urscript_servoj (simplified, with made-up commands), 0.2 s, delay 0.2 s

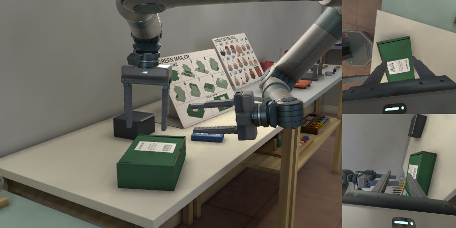R joints 41 14 -104 117 -46 -103 -1, 514 35 946, 99 9 -13, -13 -3 -99, 60. L joints 90 27 -109 95 86 -70 -9, 628 124 941, 4 0 -100, 98 21 4, 88. Torso joints 805. Base. Camera 130 1098 1278, 38 -88 -27, -92 -39 -2
right: servoj([0.7185, 0.2490, -1.8129, 2.0459, -0.8105, -1.8023, -0.0192])
right: rq_move(135)
left: servoj([1.5726, 0.4750, -1.8975, 1.6603, 1.5025, -1.2300, -0.1605])
left: rq_move(80)
set_torso([0.805])
set_base([0.000, 0.000, 0.0000])

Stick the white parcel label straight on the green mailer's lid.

right: servoj([0.7029, 0.2524, -1.7992, 2.0592, -0.8321, -1.8009, -0.0415])
left: servoj([1.6037, 0.5324, -1.8913, 1.7052, 1.5226, -1.2529, -0.1814])
set_torso([0.804])
set_base([0.000, 0.000, 0.0003])
